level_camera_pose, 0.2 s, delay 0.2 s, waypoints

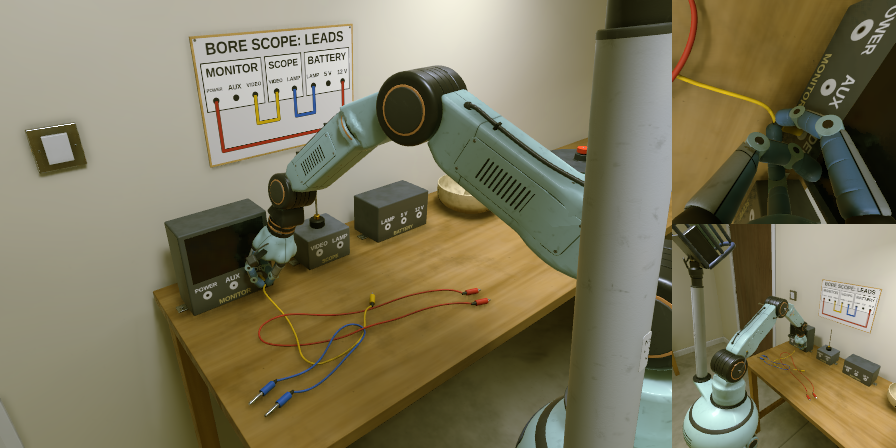R -181 585 877, -33 93 13, -51 -30 81, 20, tips 0 28 100, 12 -9 141, -5 -10 138. Base. Camera 629, -1 45 89, 100 3 0
R455646469467593513449470581020t500500500i500500500m500500500 B500500500

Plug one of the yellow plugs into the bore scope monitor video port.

R457647466466593514449470580011t500500501i484510496m514508496 B499500500
